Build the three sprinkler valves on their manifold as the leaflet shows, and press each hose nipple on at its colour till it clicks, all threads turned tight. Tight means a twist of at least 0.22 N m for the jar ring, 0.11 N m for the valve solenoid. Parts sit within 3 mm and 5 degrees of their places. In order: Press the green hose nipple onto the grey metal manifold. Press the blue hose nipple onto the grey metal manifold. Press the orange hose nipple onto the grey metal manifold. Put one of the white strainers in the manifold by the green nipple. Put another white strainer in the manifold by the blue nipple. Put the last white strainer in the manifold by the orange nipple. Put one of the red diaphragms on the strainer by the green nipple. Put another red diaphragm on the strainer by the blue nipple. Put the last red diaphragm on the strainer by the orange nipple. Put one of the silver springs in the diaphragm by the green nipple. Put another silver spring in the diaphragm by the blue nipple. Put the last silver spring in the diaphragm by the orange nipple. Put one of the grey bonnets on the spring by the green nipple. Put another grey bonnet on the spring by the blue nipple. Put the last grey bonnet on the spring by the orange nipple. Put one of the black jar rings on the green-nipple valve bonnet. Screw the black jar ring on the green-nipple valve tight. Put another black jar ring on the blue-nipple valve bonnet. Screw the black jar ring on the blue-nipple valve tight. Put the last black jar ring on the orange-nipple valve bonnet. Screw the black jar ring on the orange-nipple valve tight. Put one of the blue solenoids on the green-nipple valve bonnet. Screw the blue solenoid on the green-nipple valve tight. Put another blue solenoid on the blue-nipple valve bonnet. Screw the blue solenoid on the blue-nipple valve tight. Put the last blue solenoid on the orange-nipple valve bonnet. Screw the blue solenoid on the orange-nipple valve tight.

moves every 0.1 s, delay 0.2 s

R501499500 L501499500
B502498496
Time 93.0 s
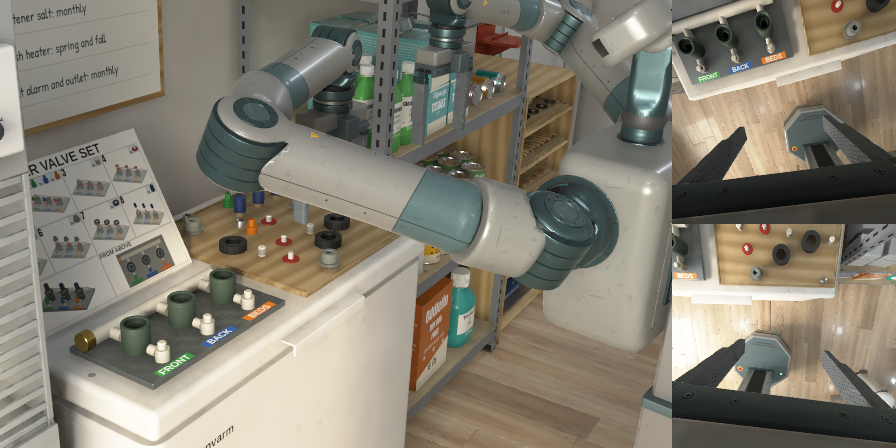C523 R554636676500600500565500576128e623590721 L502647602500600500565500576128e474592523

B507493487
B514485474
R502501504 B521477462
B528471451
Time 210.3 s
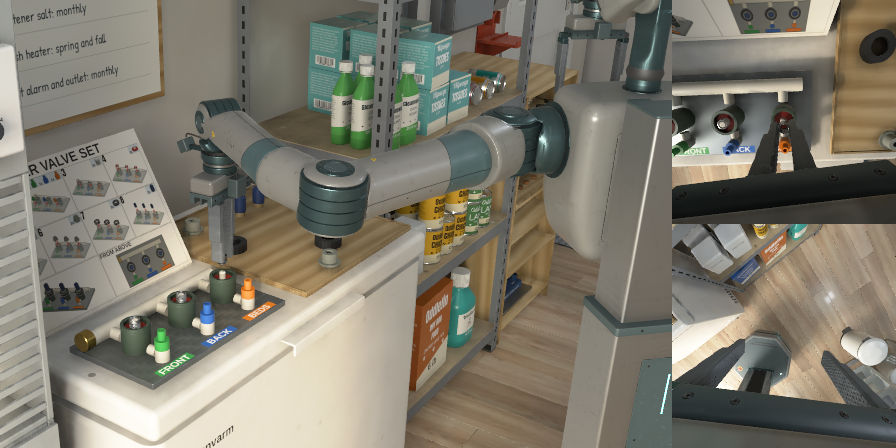C523 R650636767500600500598500522128e732591762 L453687636500600500546500589018e503627568

L501506499
L501513499
L502515499
L502513499
L502511500
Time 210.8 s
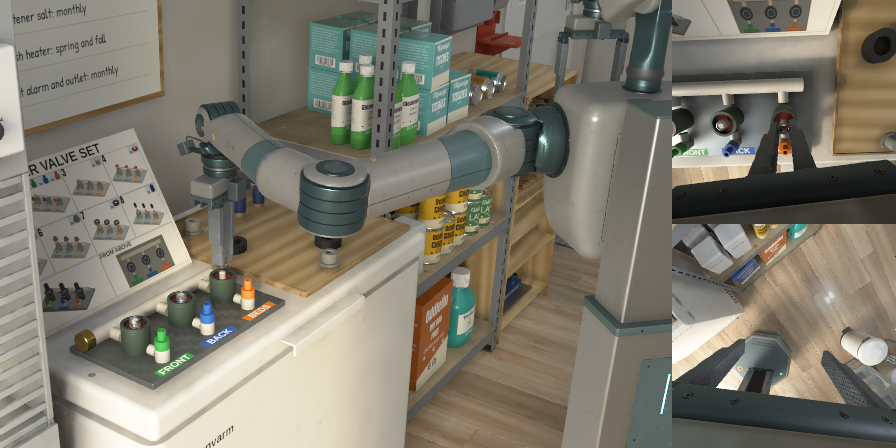C523 R650636767500600500598500522128e732591762 L453689636500600500546500589018e503628567

L501510499e500505500
Le500505500
L501502499
hold
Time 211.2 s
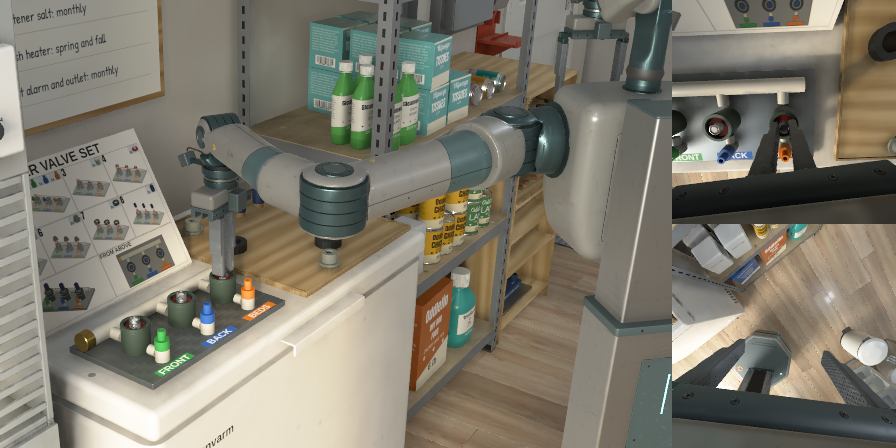C523 R650636767500600500598500522128e732591762 L453695636500600500546500589018e503629567

hold
L501499499500500501510
hold
hold
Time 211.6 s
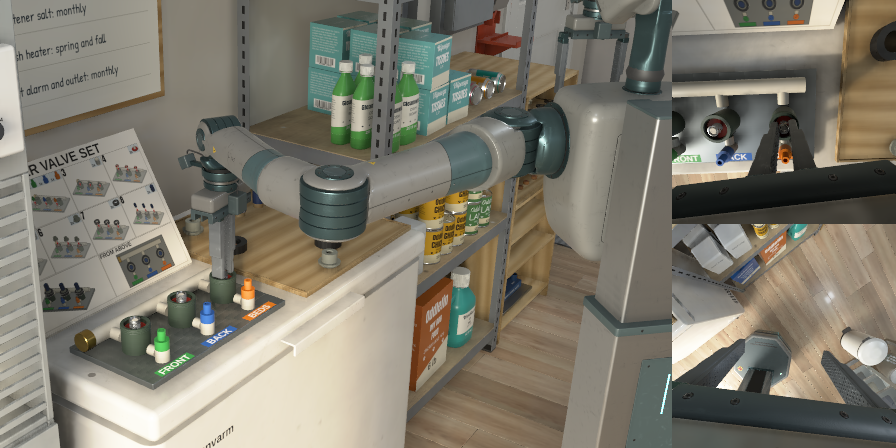C523 R650636767500600500598500522128e732591762 L453695636500600500546500589020e503629567

hold
L501497500
L502488500
L505478503500500500526
L516474512
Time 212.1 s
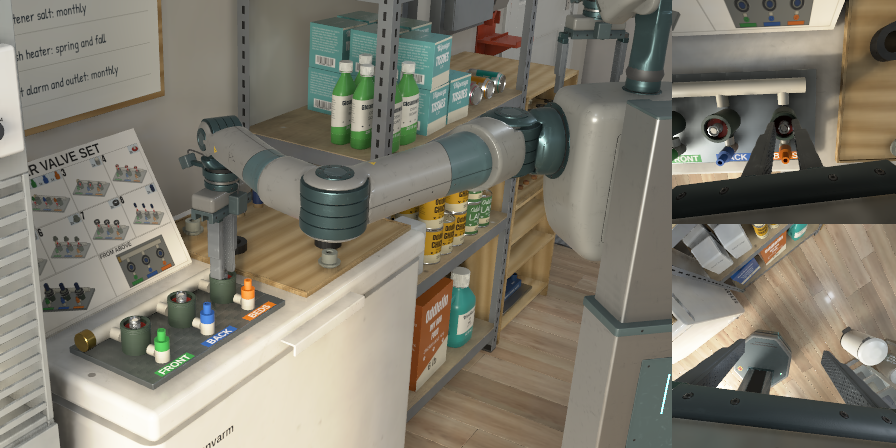C523 R650636767500600500598500522128e732591762 L453694636500600500546500589028e503629567

L528477523e494496506
L538485533e492500508
L543492537e488500513
L545497539e486501516
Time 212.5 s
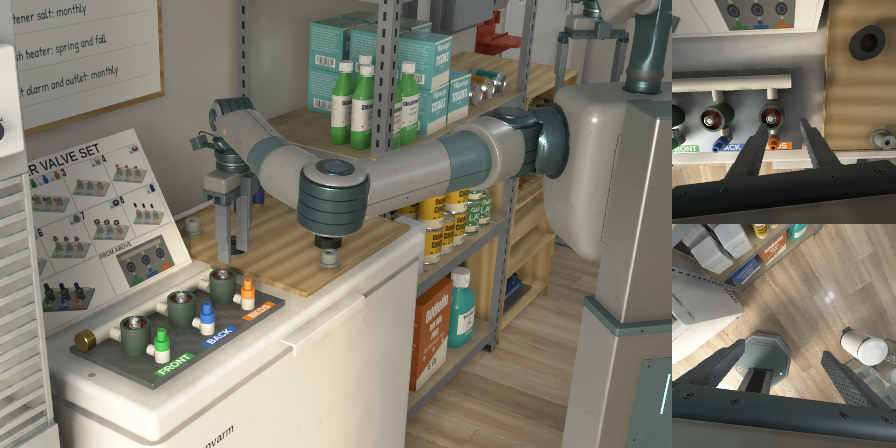C523 R650636767500600500598500522128e732591762 L462686643499600500546500589054e502627568

L546499539500500499500e483500519
L547500539e481500523
L547500539e479499526
L547500539e477499530
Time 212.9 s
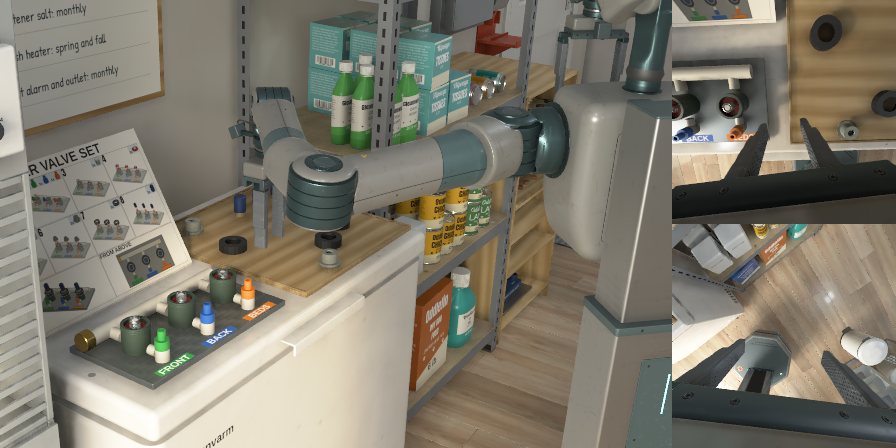C523 R650636767500600500598500522128e732591762 L478686657499600500546501589054e497627575

L546500539e476498535
L544503538e475498538
L540506534e477499538
L530511525
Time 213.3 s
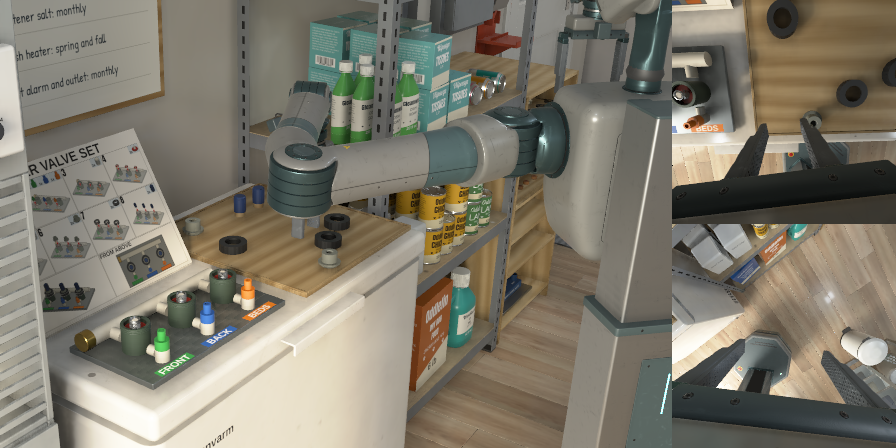C523 R650636767500600500598500522128e732591762 L495686671499600500546501589054e488626587

L520512515
L510508507
L505503502
L502500500
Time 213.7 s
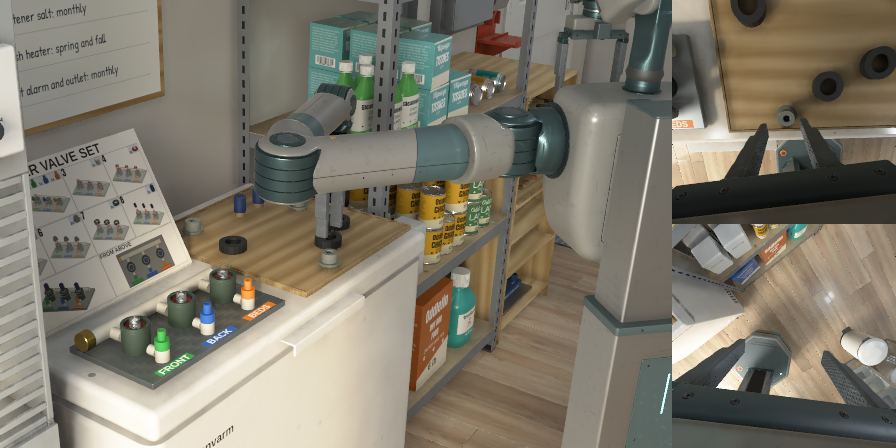C523 R650636767500600500598500522128e732591762 L504690678500600500546501589054e484626596

hold
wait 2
L500510500
L500522500
L500531500
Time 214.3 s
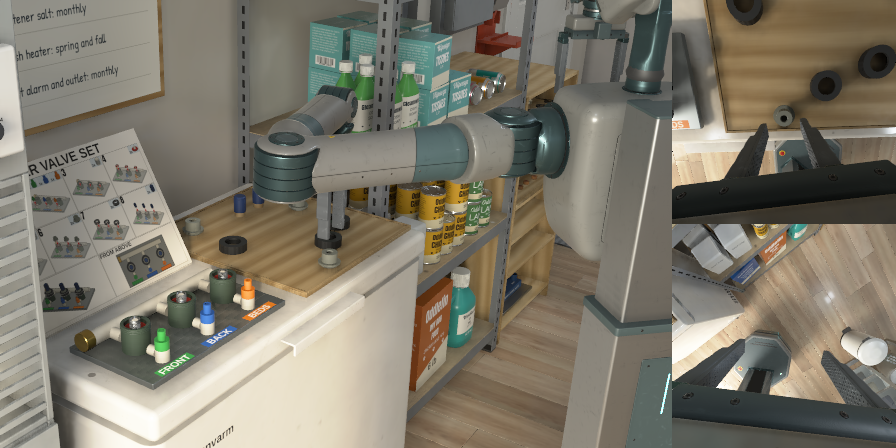C523 R650636767500600500598500522128e732591762 L504691679500600500546500589054e484626596

L501532499
L501526499
L501518499
L501509499
